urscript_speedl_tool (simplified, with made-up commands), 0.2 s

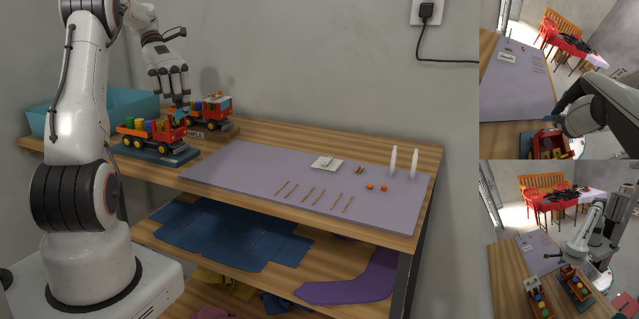R -175 300 1074, 13 99 -8, 46 -13 -88, 0, tips 17 57 175, 28 73 178, 9 64 89, -14 61 79, -31 59 72. Base. Camera 465, -1 40 92, 100 3 0

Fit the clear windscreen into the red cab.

speedl(in_tool([-0.058, -0.039, -0.012, 0.03, 0.03, 0.06]), a=5)
rq_move(255)
set_thumb([0.000, 0.000, 0.000])
set_index([0.000, 0.000, 0.000])
set_middle([0.000, 0.000, 0.000])
set_ring([0.000, 0.000, 0.000])
set_little([0.000, 0.000, 0.000])
set_base([0.000, 0.000, 0.00])
